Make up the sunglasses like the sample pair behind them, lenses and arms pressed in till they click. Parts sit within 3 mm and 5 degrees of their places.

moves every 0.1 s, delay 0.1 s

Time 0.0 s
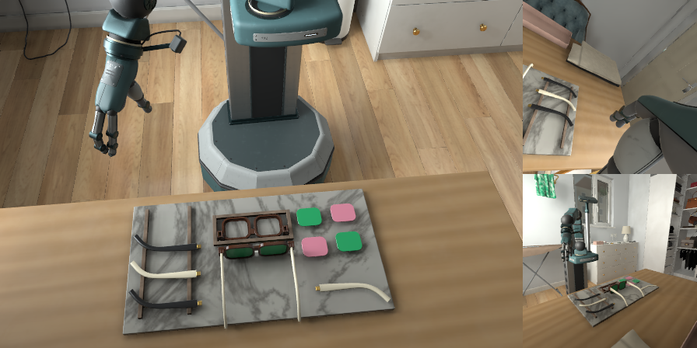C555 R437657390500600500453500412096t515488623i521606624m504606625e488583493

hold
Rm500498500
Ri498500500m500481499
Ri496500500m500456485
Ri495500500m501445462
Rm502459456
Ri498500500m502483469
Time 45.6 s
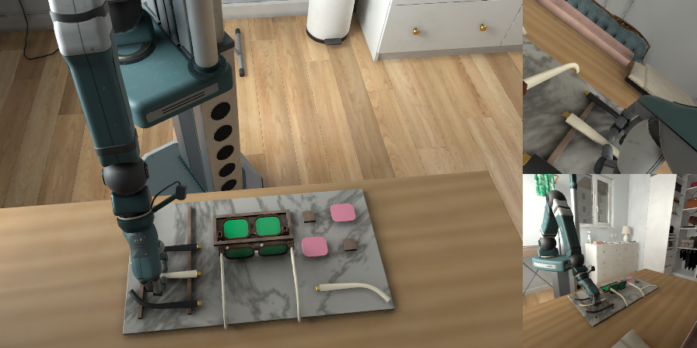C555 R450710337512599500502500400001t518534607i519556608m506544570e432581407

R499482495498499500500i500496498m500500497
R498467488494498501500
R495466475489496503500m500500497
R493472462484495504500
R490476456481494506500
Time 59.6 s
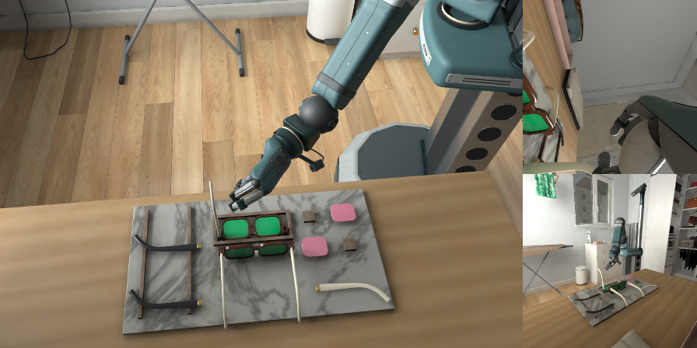C555 R484675361428565478476446419017t517524606i517569608m506543574e576597444

R486487502478511474500
R486488502478511475500
R487490503480511477500
R489492503482510480500
R491494502486508485500
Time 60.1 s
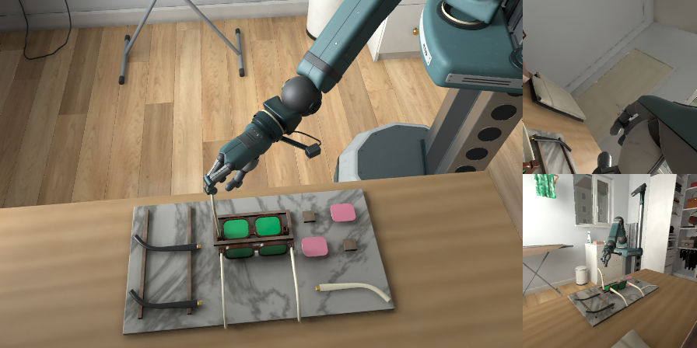C555 R479670362453580462440440447017t517524606i517569608m506543574e575597447

R493496502490506489500
R496497501494503494500
hold
hold
hold
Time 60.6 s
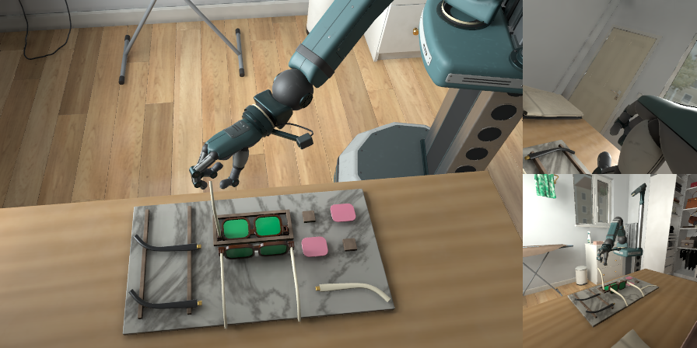C555 R476668362463580453426444463017t517524606i517569608m506543574e574597448

Rt504502501i499504502m500500501
Rt526515503i499517508m499499515
Rt544533496i501543507m498528545
Rt544550482i505560492m498581544
Rt522558469i510552482m499601513
Rt495551470i509529483m500576486
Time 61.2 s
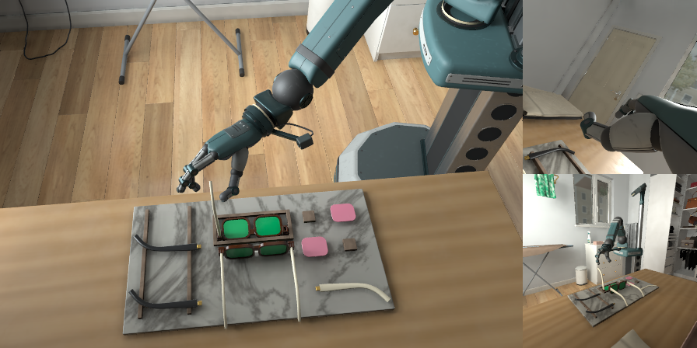C555 R476668362463580453426444463035t570573594i521631607m504615625e574597448

Rt488530481i506511491
Rt489512492i502504496m500511490
Rt494503500m500507493
R496506500
R489517498500501500500
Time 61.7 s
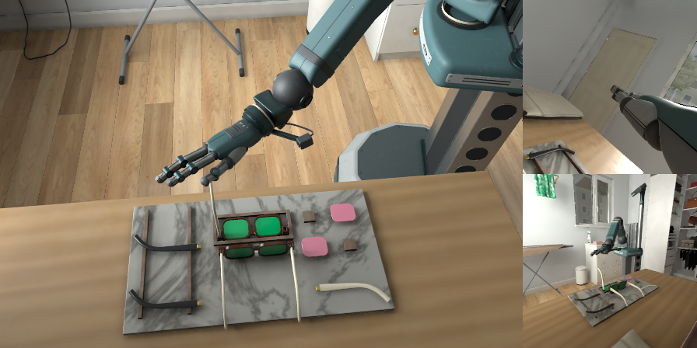C555 R476668362463580453426444463029t557603575i527643597m504652603e573598447

R483528497t499501499
R480534496500501499500
R482533496t500500499
R487530496499501500500
R493525496
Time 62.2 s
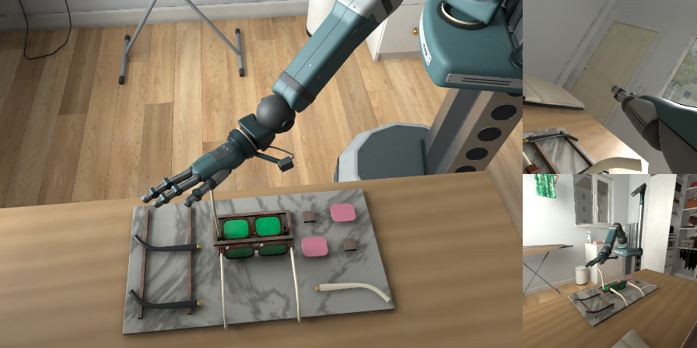C555 R467685360463580454425445465029t556604574i527643597m504653602e566614444

R497519497
R500513497
R501509498
R501504497500499501500
R503502495
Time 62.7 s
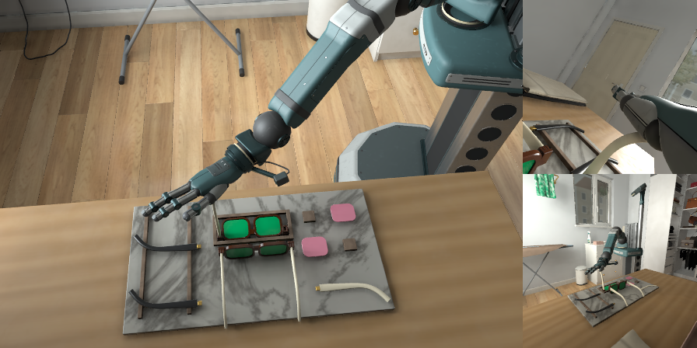C555 R466691358462580453425444465029t556604574i527643597m504653602e565620442

R505502493
R505501493500499500500
R504503494
R502507496500499500500
R501511497
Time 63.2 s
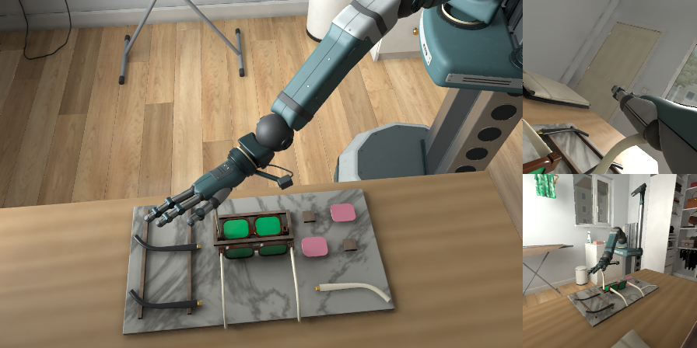C555 R468690355463580453426444463029t556604574i527643597m504653602e566620441

R500514498
R500516498
R501515498
hold
hold
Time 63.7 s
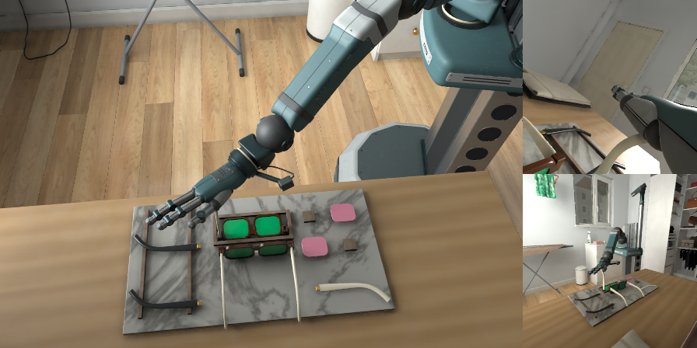C555 R469690354464581453425445462029t556604574i527643597m504653602e566621441

hold
R498515501499500502500
R498513502
R497508504
R497502506498501502500
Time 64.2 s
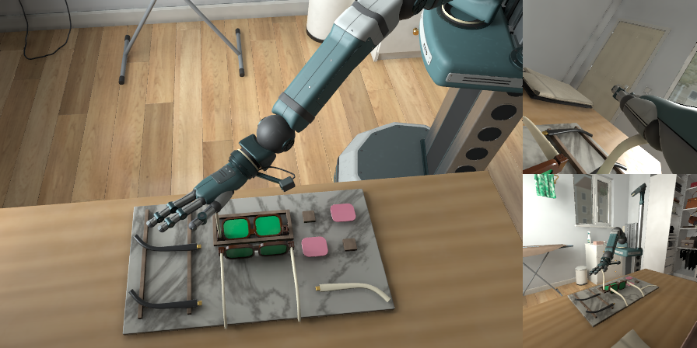C555 R470690354465581454425446461029t556604574i527643597m504653602e567621441

R496497507
R497486510
R500471513499501502500
R506462514499501501500
R513461513
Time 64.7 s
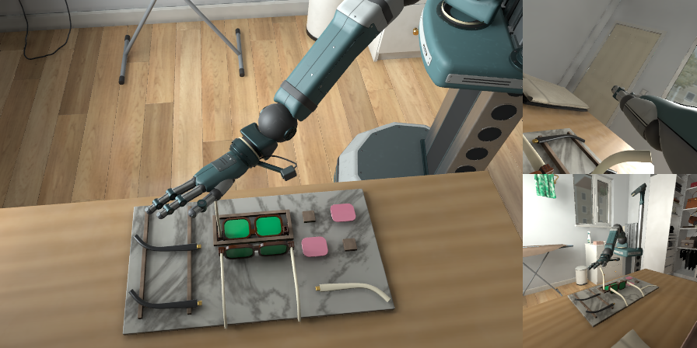C555 R471680358463580453426444463029t556604574i527643597m504653602e569610444

R515466511
R514472508
R510483505
R505493502
hold
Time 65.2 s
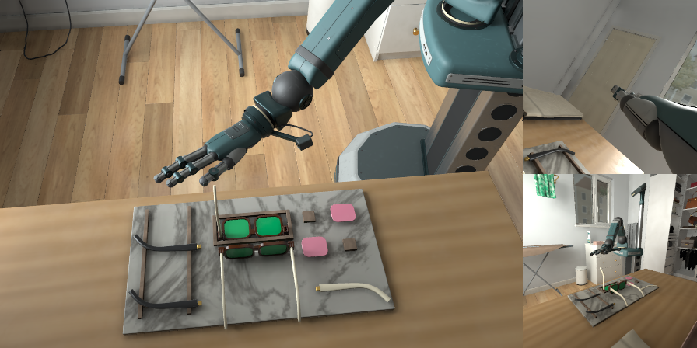C555 R476668362463580453426444463029t556604574i527643597m504653602e574597448

hold
R500500500500500500500
hold
Rt503499501i500499501m500499501
Rt518481512i496491510m500478517
Rt521453530i492478519m499431522
Rt499425544i490470522m501401489
Rt456410539i493472516m502421458
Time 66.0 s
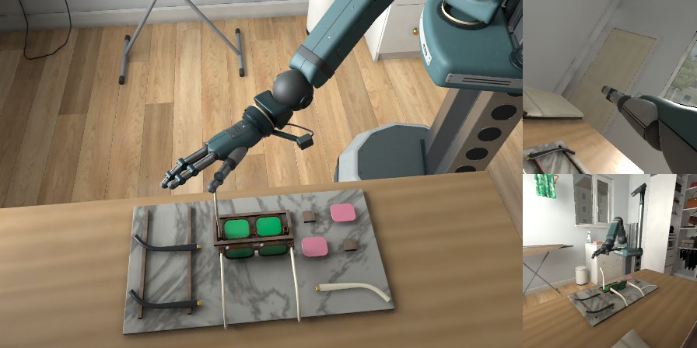C555 R476668362463580453426444463028t573586586i522634607m504624621e574597448

Rt441427521m502462452
Rt459457504i499493503
Rt483481497
Rt491493498
hold
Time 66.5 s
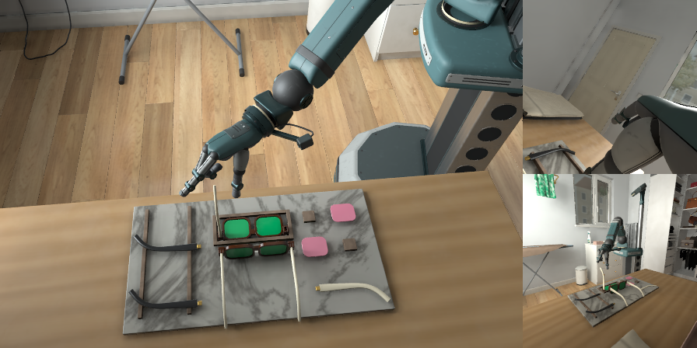C555 R476668362463580453426444463069t522490624i516605624m506544575e574597448

R506500500505498501500t495512501i499489502
R516502501514494502500t498512501
R526503502521490503500t500513500i500487500
R533505503526487503500t500509495i500490493
R536506504527485503500t500511489i500490489
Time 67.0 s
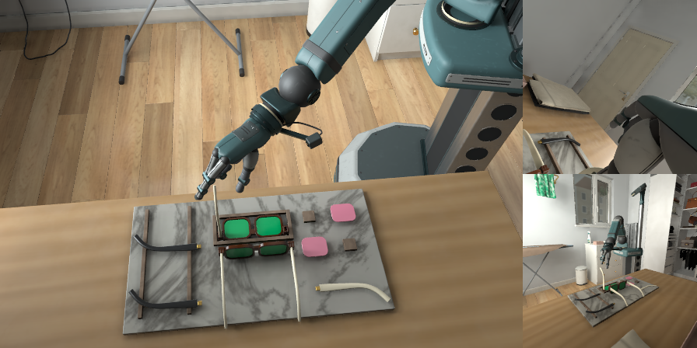C555 R484669363464588468432452444050t515502624i515591625m506544575e578591448

R536505506527483503500t501512484i501489484
R536505508527482503500t501510487i502490488
R537506509526481503500t501513492i501490493
R537507510525480502500i501491498
R537507511525479502500t500505499i500495500
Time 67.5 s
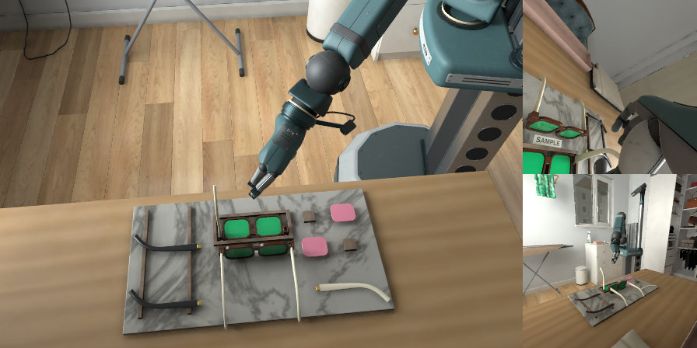C555 R501672367464593498456481412026t517518608i517575608m506544575e585584449

R536507513524478502500i501495500
R536506514523477501500
R536507515522476500500
R535507516521476500500t501503500i500499500
R534508517520475499500t501501500
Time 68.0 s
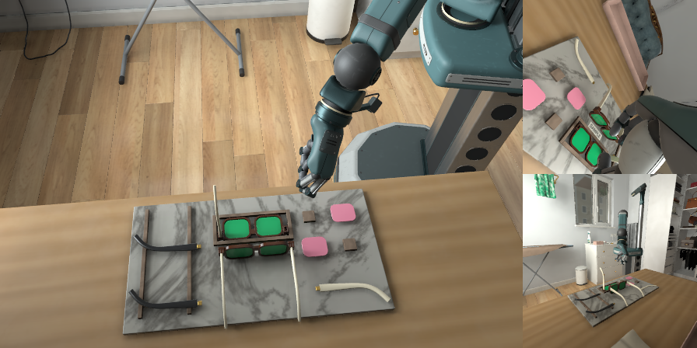C555 R522676376455587522500525403017t517524607i518567608m506544574e593578450

R534507517519474499500t500501499i500497499m500500499
R533507517518474498500t500502500i500499500m501500500
R533507518518473497500t500502499i500498499m500500499
R531507518517474496500t500502500i500501500m500500501
R529506517515475496500
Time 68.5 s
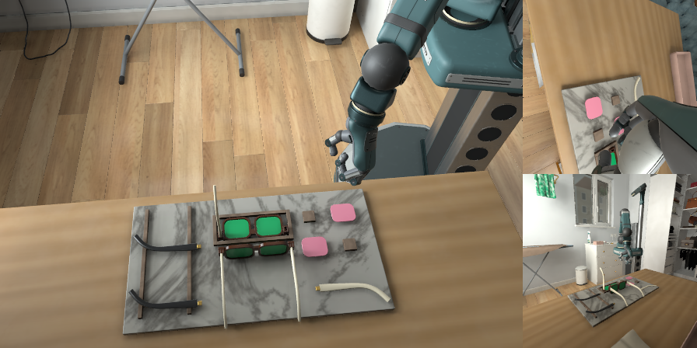C555 R539680386445580526544553428013t517527606i518565607m506543574e599575451

R525506515512478496500i500501501
R520505512510482496500
R513503508507489497500
R506501503503495499500
hold
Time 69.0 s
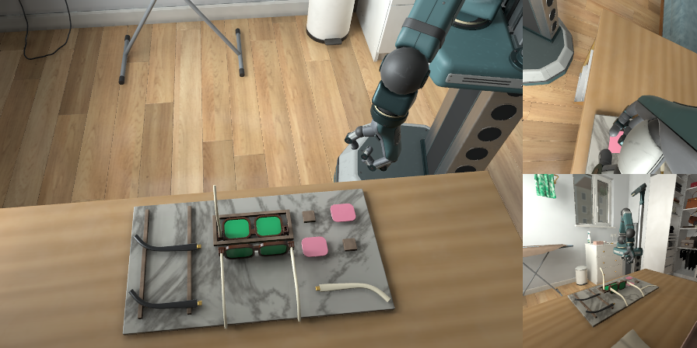C555 R550682391442579522566561456012t517528606i518567608m506543575e601574451

hold
hold
B503500502
B510500505
B522500510
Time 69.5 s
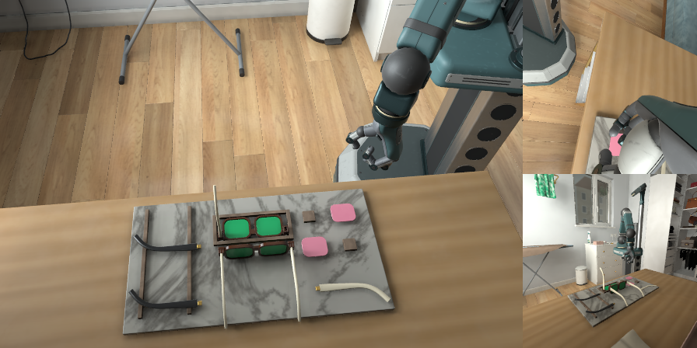C555 R549682391442579521566561456012t517528606i518567608m506543575e600574451

B534500516
B544501521
B552501525
B559502527
B564502529
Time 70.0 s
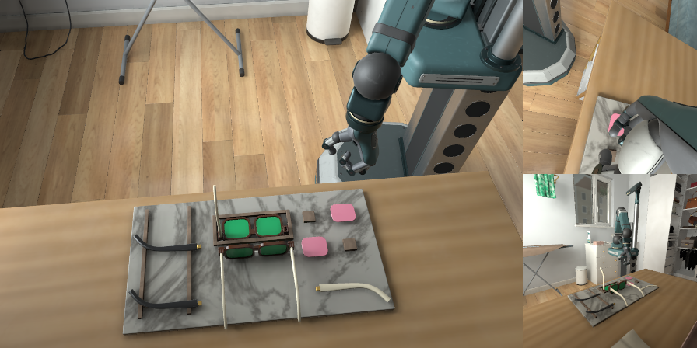C555 R533682387441579517569561461012t517528606i518567608m506543575e579574450

B567502529
B568502529
B566502529
B562502527
B556501524
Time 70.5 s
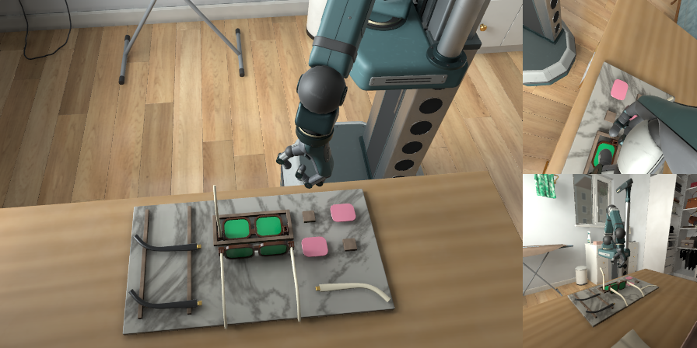C555 R510682378439579510573561469012t517528606i518567608m506543575e549574446

B549501521
B540501518
B529501514
B517500507
B507500503
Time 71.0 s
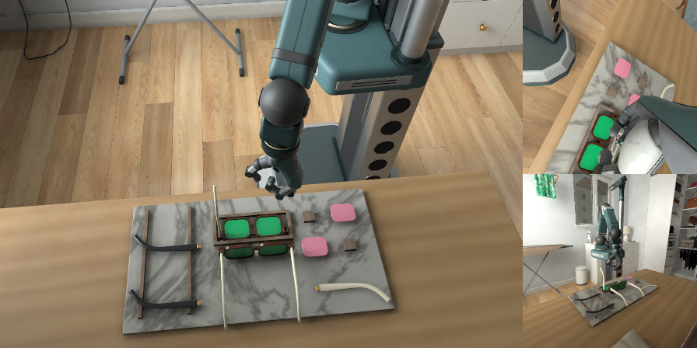C555 R498682372439579507575561474012t517528606i518567608m506543575e533574442

B504500509
B508500523
B515501538
B521501551
R500500499 B525502560
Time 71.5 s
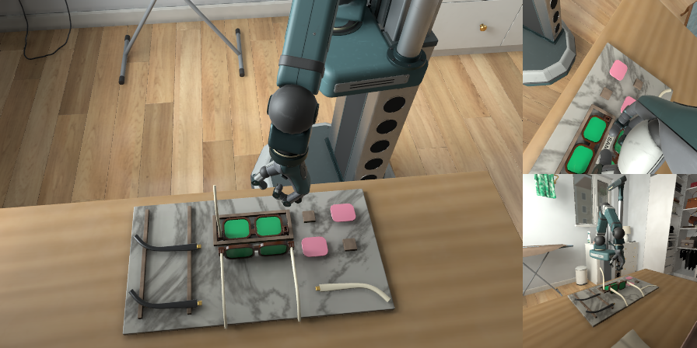C555 R503682367438579502577561480012t517528606i518567608m506543575e533574440

R501500500 B528502567
R501500500 B531502572
B532502574
B532502575
B530502571
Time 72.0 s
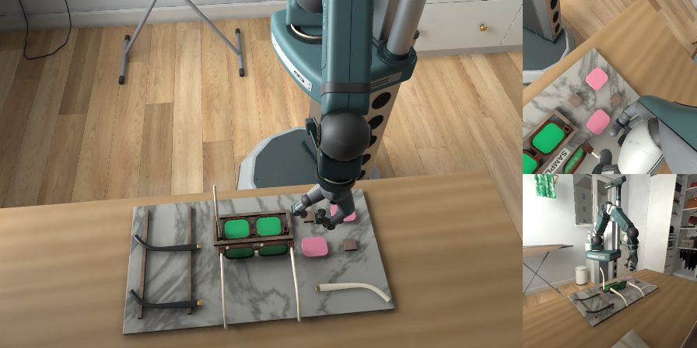C555 R525682350440579484579561502012t517528606i518567608m506543575e532574427

B527502565
B523502556
B519501545
B513501532
R499500500 B507501518
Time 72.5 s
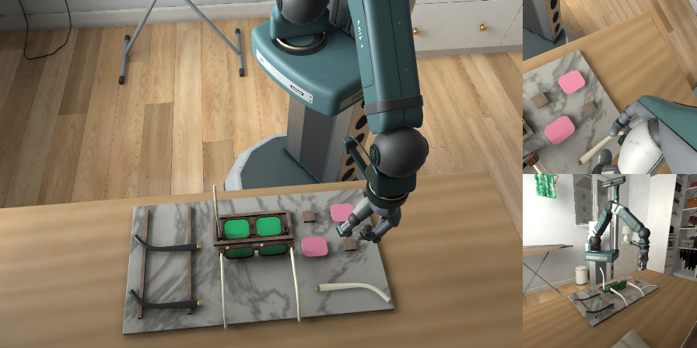C555 R541682342444579474578561517012t517528606i518567608m506543575e534574421

hold
R499499500
hold
hold
hold
R500502498505492502500 B500500500
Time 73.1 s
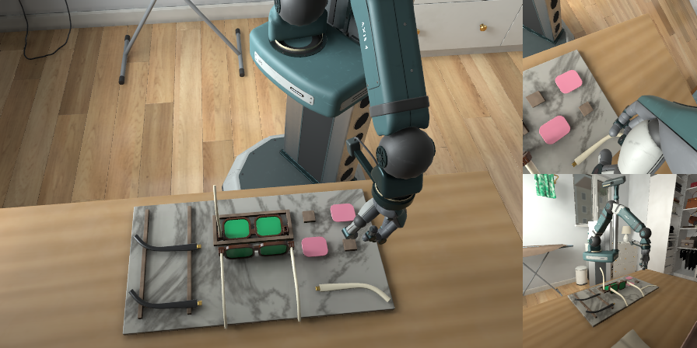C555 R542682342445579473577561518012t517528606i518567608m506543575e534574420

R500505496510483503500
R501508494513477504500
R500508494515474503500
R500507493516473502500
R500507492517474500500
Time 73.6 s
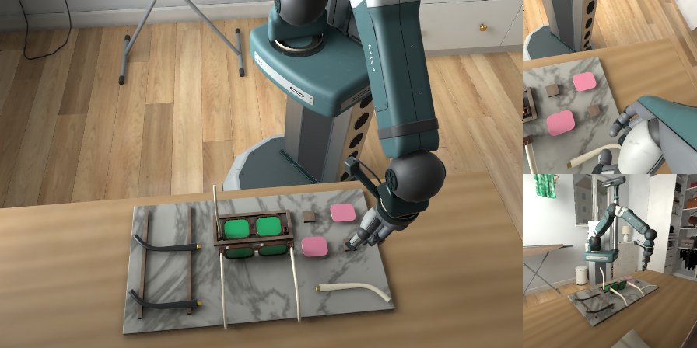C555 R543685339451582470561556556012t517528606i518567608m506543575e536583410

R500508492518474498500
R500508492518474497500
R500509492518475495500
R501510492518476493500
R501511491518477492500
